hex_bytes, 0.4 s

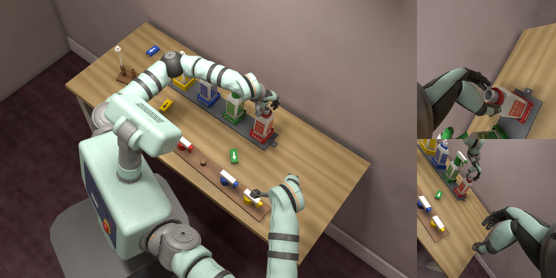R 223 1079 474, 0 100 0, 48 0 87, 40, tips 12 13 105, 20 65 106, 6 66 105. L 215 1203 859, -2 100 0, -86 -1 -51, 45, tips 13 -11 105, 21 -68 105, 5 -68 105. Base. Camera 1385, 0 85 52, 100 0 0

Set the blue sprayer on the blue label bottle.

8008008008008008007F48008008008008008008008008008CF9DF6607FF7FA85D3C580082B8008007D58008007D8800800800800
